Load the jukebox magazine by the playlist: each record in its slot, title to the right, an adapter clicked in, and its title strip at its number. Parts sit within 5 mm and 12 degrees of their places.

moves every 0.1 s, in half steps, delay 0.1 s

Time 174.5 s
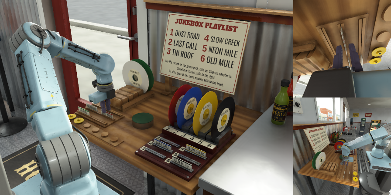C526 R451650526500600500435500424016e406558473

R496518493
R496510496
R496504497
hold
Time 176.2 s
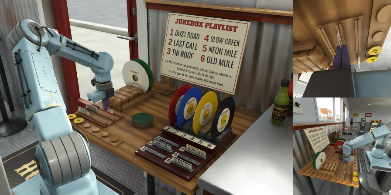C526 R451645524500600501435500424000e405555471

R587484423498500501500
R594498415
R597506416
R599506413
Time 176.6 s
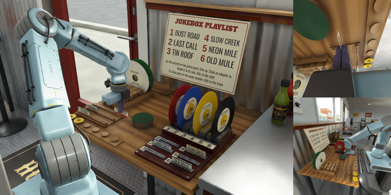C526 R470642507499600500435500424000e415546468

R598506413
R598506413e576482500
R598506413e579488501
R593506418
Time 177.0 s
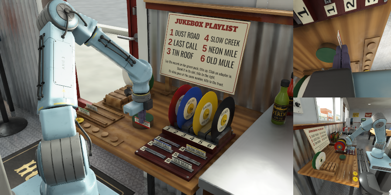C526 R492644488500600500435500424000e432541467

R581504429
R560502446
R532502471
hold
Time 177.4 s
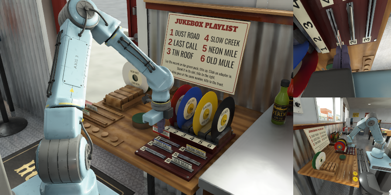C526 R509645474500600500435500424000e449539466

hold
hold
R521506494495500494500
R539512489490500489500
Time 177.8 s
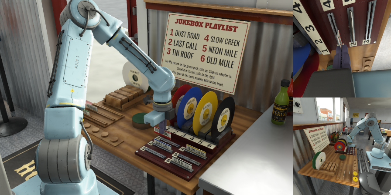C526 R510645474502600499435500424000e449540467

R534516492491500491500
R518516496496500496500
R506516499
R501514502
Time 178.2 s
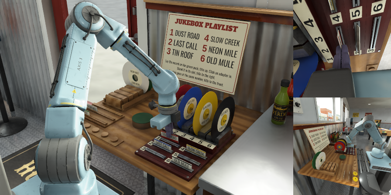C526 R515648472506600494435500424000e451544470

R496508502
R496504502503500501500
R498504501506500508500
R502506499511500513500
